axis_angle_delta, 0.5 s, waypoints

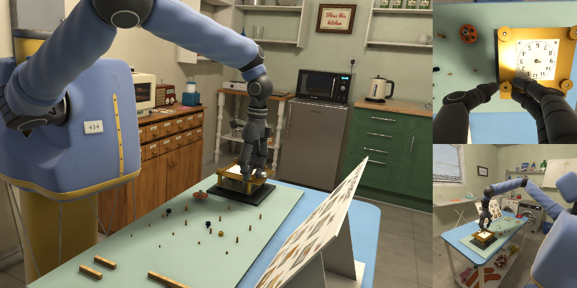R 671 141 108, -1 0 -100, -5 100 1, 27, tips 0 -25 176, 15 24 178, -15 24 178. Base. Camera 1141 -782 472, -53 81 -26, 82 57 8

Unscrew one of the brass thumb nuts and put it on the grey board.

position: 0.0 0.0 -0.2; rotation: -0.01 -0.01 -1.00 56.3; gripper: 1.9; thumb: 0.0 0.4 0.0; index: 0.0 -0.6 0.0; middle: 0.0 -0.4 0.0
base: 0.0 0.0 0.0
